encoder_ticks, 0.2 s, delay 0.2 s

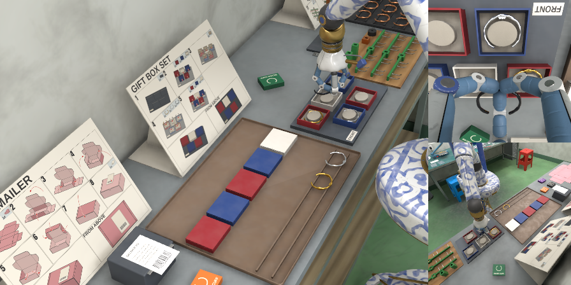R joints 32 43 1 94 -4 47 -88, 471 -260 92, -7 0 -100, 51 86 -4, 3, tips 0 -10 132, 8 4 132, -9 5 132. Torso joints 531. Base. Camera -44 1222 1172, 42 -65 -63, -86 -50 -6
2410,2533,2058,3122,2003,2578,1049,3,0,-10,132,8,4,132,-9,5,132,531,0,0,2048

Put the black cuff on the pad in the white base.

2438,2594,2041,3022,2012,2612,1000,0,0,-8,131,3,3,130,-6,1,130,531,0,0,2048
